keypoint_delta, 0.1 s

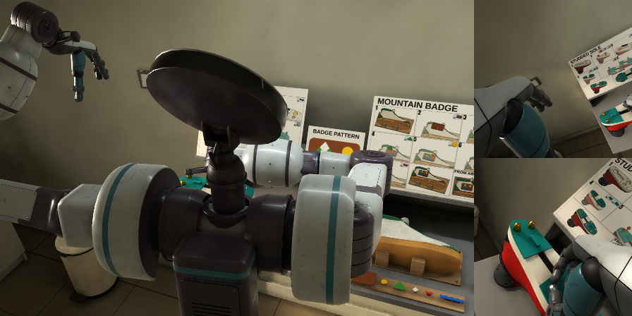R -164 1006 1290, 1 100 0, -7 0 100, 3, tips 21 41 133, 29 73 135, 9 56 92. L -478 534 1241, 0 100 0, -24 0 -97, 119, tips 21 14 152, 30 -130 154, 6 -130 154. Base. Camera 1216, -6 56 83, 99 10 0

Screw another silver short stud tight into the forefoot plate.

R500500500500499495500499504t496498500i505502500m500500500 L500500500 B500500500
